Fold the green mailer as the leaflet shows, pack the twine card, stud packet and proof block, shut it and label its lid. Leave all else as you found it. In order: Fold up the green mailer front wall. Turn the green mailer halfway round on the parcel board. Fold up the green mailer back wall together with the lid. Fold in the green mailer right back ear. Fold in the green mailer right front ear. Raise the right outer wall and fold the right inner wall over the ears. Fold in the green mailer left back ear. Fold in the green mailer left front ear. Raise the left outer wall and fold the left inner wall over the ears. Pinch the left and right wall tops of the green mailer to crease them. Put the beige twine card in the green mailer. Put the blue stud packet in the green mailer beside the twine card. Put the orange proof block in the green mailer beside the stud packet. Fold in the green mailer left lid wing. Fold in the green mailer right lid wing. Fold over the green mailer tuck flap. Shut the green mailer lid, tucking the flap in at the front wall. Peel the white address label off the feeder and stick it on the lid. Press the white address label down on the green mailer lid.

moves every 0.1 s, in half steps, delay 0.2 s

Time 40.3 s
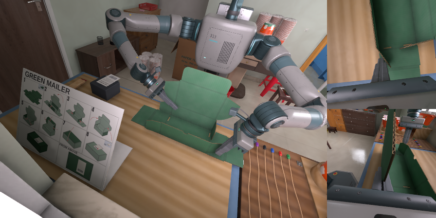C542 R536628395579550465459499409002e443557484 L578637339475597507540504592000e675586361

L420500542495498503500
L419500517
L427500500
L452498493
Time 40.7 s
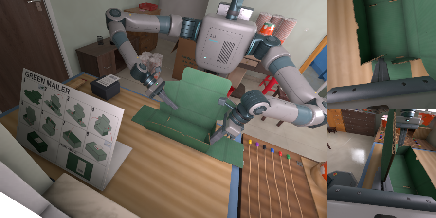C542 R536628395579550464459500409002e443557484 L570637350474596504539507592000e670587360

hold
hold
hold
L500498500
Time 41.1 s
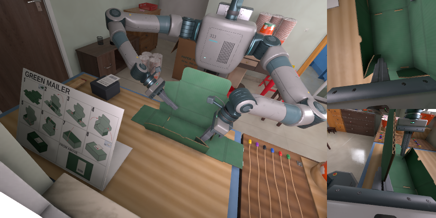C542 R536628394579550464458500409002e443557484 L560637350474596503539508592000e661588360

hold
hold
hold
L499498502
